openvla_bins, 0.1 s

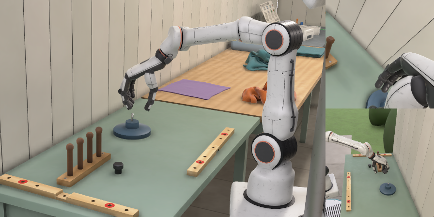R -89 -13 2015, -5 95 32, -98 -10 16, 45, tips 21 34 176, 29 100 178, 6 101 178, -18 102 173, -39 104 155. Camera 1548, 4 -95 -30

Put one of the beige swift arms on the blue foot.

129 130 106 129 115 124 79 128 128 128 128 128 128 128 128 128 128 128 128 128 128 128
